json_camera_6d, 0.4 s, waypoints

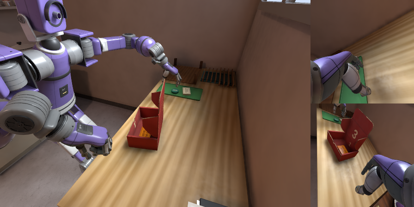R -178 154 440, -6 83 56, 94 -15 32, 25, tips 15 19 124, 15 74 126, 6 44 74, -10 40 66. L 98 -125 905, -4 81 59, -99 -12 10, 68, tips 14 -5 124, 21 -88 126, 4 -89 125, -13 -89 121. Base. Camera 1372, -2 -81 -59
{"right": {"position": [-0.178, 0.154, 0.440], "rotation": [-0.348, -0.544, 0.763, 0.936, -0.149, 0.320], "gripper": 0.025, "thumb": [0.015, 0.019, 0.124], "index": [0.015, 0.074, 0.126], "middle": [0.006, 0.044, 0.074], "ring": [-0.010, 0.040, 0.066]}, "left": {"position": [0.098, -0.125, 0.905], "rotation": [-0.150, 0.578, -0.802, -0.988, -0.118, 0.100], "gripper": 0.068, "thumb": [0.014, -0.005, 0.124], "index": [0.021, -0.088, 0.126], "middle": [0.004, -0.089, 0.125], "ring": [-0.013, -0.089, 0.121]}, "base": [0.000, 0.000, 0.000]}

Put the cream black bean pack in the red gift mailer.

{"right": {"position": [-0.178, 0.154, 0.440], "rotation": [-0.348, -0.544, 0.763, 0.935, -0.149, 0.321], "gripper": 0.025, "thumb": [0.015, 0.019, 0.125], "index": [0.015, 0.074, 0.126], "middle": [0.006, 0.044, 0.074], "ring": [-0.010, 0.040, 0.066]}, "left": {"position": [0.229, -0.172, 0.971], "rotation": [-0.132, 0.582, -0.802, -0.991, -0.063, 0.118], "gripper": 0.071, "thumb": [0.015, -0.004, 0.124], "index": [0.021, -0.090, 0.126], "middle": [0.004, -0.090, 0.125], "ring": [-0.013, -0.091, 0.121]}, "base": [0.000, 0.000, 0.000]}
